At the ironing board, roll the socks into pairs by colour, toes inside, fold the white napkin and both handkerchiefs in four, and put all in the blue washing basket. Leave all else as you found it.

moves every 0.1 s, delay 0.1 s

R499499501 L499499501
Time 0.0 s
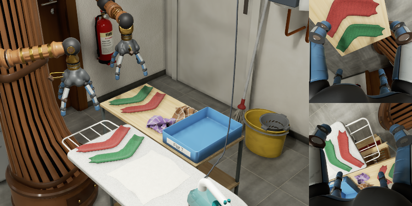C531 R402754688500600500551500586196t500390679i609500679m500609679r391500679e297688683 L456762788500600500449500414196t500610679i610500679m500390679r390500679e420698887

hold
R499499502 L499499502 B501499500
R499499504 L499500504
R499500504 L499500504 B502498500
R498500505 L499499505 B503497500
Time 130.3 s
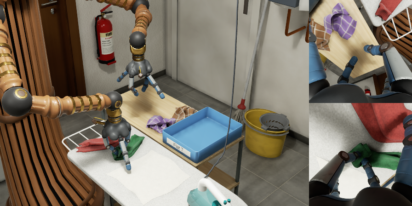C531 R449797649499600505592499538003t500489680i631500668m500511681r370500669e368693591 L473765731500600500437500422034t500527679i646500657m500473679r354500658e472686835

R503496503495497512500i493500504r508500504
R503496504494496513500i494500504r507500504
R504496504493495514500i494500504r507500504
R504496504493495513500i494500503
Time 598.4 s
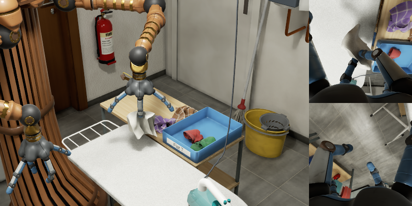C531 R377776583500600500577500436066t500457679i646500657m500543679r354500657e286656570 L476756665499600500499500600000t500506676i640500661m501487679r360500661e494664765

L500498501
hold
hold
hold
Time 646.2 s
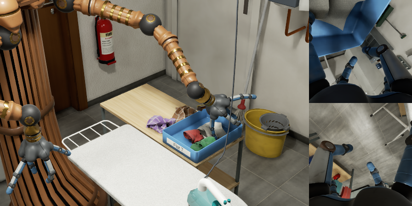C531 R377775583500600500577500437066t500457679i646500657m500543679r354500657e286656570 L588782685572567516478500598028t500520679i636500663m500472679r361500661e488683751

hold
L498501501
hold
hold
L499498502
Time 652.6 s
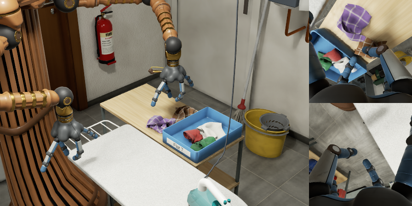C531 R406773615499600500577500436033t500473677i645500658m500525677r356500658e327674558 L516771724500600500431500572028t500520679i639500661m500472679r361500661e487669821

R528499538t500505498i496500503m500492497r503500503e555517501 L500503505
R529499538t500494504i503500497m500510506r497500497e556516504 L500503505500498500500
R529499537m500507504 L500503505
R528500538m500508504r497500497 L500503504500499499500
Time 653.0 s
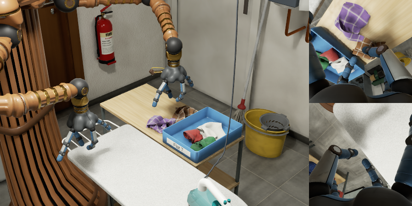C531 R420773631500600500577500436027t500475677i643500659m500522677r357500660e351681560 L516773727500600500429500570028t500520679i639500661m500472679r361500661e487669822

R527500538 L500503503500498499500e501499498
R527500538 L499503503
R527501538e551513519 L499504503500499500500
R526502538e549511521 L499504503500498500500
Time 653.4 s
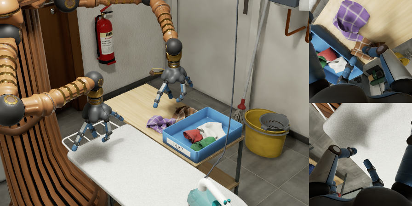C531 R432773648500600500577500436036t500472679i646500657m500527679r354500657e374688566 L517774728500600500428500569028t500520679i639500661m500472679r361500661e487669822

R526502539e547511524 L499504503
R525502539 L499504503500499500500
R525502539 L499505503500499500500
R524504540e541510530 L498505502500498500500
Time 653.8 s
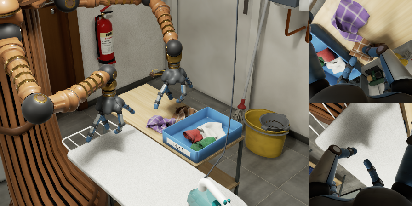C531 R445775665499600499577500436036t500472679i646500657m500527679r354500657e395694578 L517777729500600500426500567028t500520679i639500661m500472679r361500661e486671823

R524504540e539508531 L498504501
R524504539e536509533 L499504501500499500500
R524504539e534508534 L499504502500498500500
R523505539e531507534 L499504501
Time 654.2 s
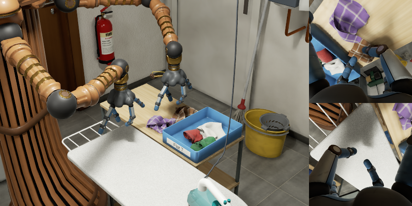C531 R456777683499600499577500436036t500472679i646500657m500527679r354500657e412697592 L517779730500600500424500565028t500520679i639500661m500472679r361500661e486672823

R520504536e526506532 L498504500500499500500
R517504530e521505528 L498504500500499500500
R512503520 L498503500
R506501511
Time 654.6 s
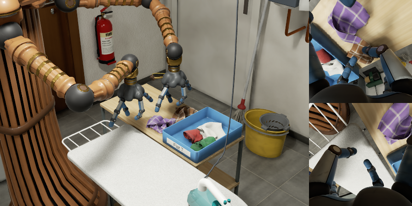C531 R466779698499600499577500436036t500472679i646500657m500527679r354500657e422699605 L517782730500600500423500564028t500520679i639500661m500472679r361500661e486674823

R501500504
L498499499
R499499499
hold
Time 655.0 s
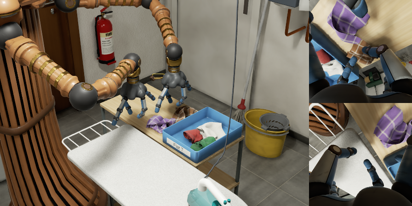C531 R467779700500600500577500436036t500472679i646500657m500527679r354500657e423699606 L516782730500600500423500564028t500520679i639500661m500472679r361500661e486674823

hold
hold
R498499498 L498499499
L498498498
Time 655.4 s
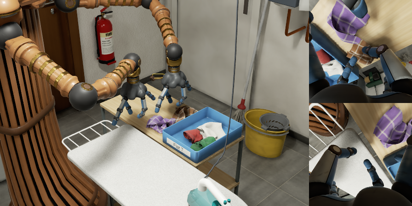C531 R467779699500600500577500436036t500472679i646500657m500527679r354500657e422699606 L517782730500600500423500564028t500520679i639500661m500472679r361500661e486674823

hold
hold
hold
Lt500508499m500493500
hold
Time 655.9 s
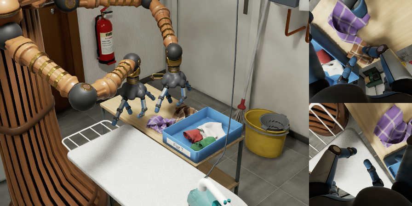C531 R467779699500600500577500436036t500472679i646500657m500527679r354500657e422699606 L516782730500600500423500564028t500520679i639500661m500472679r361500661e486674823

Lt500508499
Lt500510501
hold
hold
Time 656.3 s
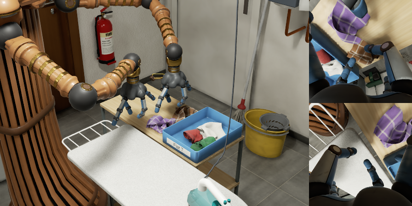C531 R467779699500600500577500436036t500472679i646500657m500527679r354500657e422699606 L516782730500600500423500564047t500532679i639500661m500466679r361500661e486674823

hold
hold
hold
R495497496 L498501498
R491494491 L498502497500501499500
